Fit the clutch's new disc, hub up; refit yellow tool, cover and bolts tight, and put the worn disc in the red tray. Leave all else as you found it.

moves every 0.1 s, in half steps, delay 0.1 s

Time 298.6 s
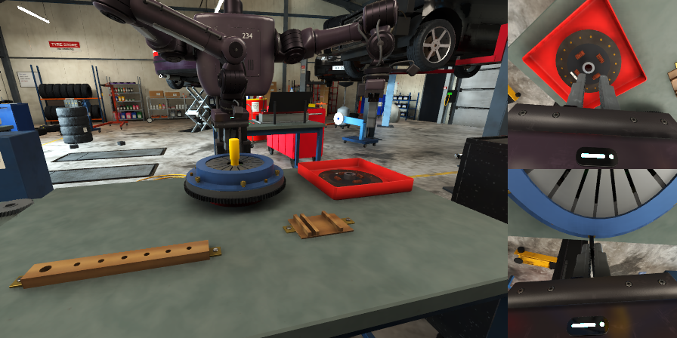C517 R477540450491598519409500458005e420440416 L586521436500600500456500410020e609439505

R497502505475510488500
R498502504484506492500
R499502502495498497500
R497500501500496500500
hold
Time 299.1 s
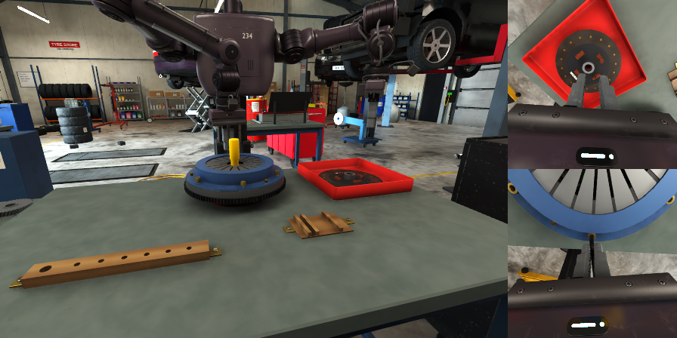C517 R477540451498600505408500461005e420440416 L586521436500600500456500410020e609439504

hold
hold
R501502503498526499500
R504504502500556500500e494510499
R506502501500578500500
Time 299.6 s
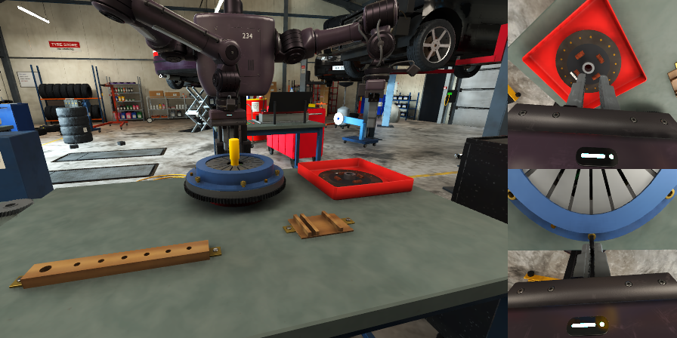C517 R477541451498600505403500474005e420441415 L586521436500600500456500410020e609439505

R506502501500586500540
R503500499500556500540
R500500500501520498540
R499500502498504499540
R498500504498500499540
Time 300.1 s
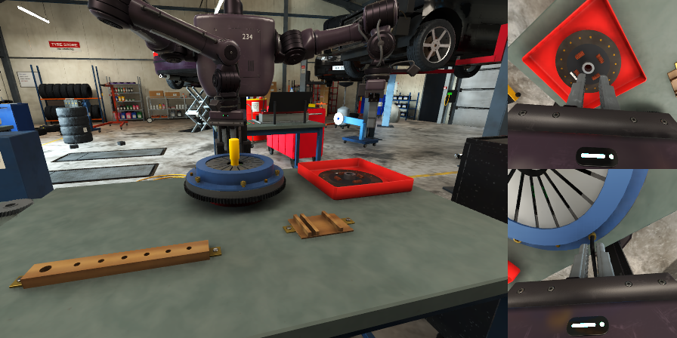C517 R478541451501600505403499522026e418444415 L586521436500600500456500410020e609440505

R496500503500498500540
R497500501500498500540
R497500501500500500540
R496498503500500500540
R497498501500500500528
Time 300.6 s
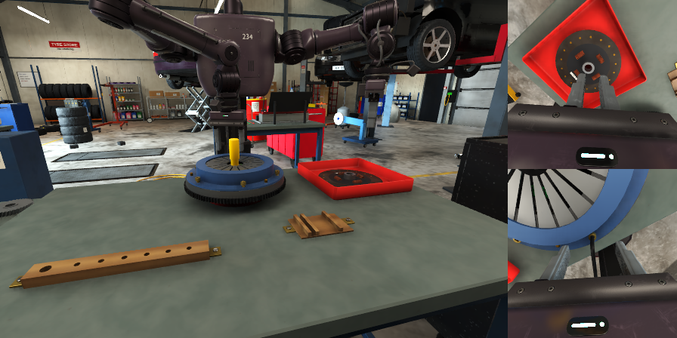C517 R478541451500600505402499522075e418444415 L586521436500600500456500410020e609440505

hold
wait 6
R496500503
R496500505
hold
hold
